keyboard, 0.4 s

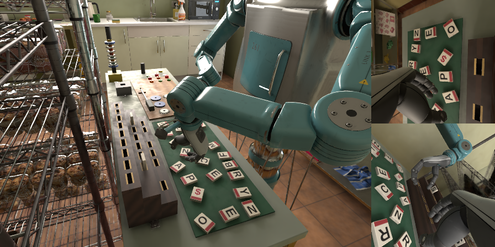R -3 407 651, -43 86 -27, -32 -43 -84, 39, tips 15 20 125, 21 73 125, 4 73 125. L 0 404 485, -45 75 48, -82 -57 12, 39, tips 15 -20 125, 21 -73 126, 4 -74 126. Base. Camera 501, 1 53 85, 100 -3 0

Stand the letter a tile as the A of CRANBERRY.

R> d18 f15 i3 e6 l10 L> a2 f15 w15 k12 e9 l6
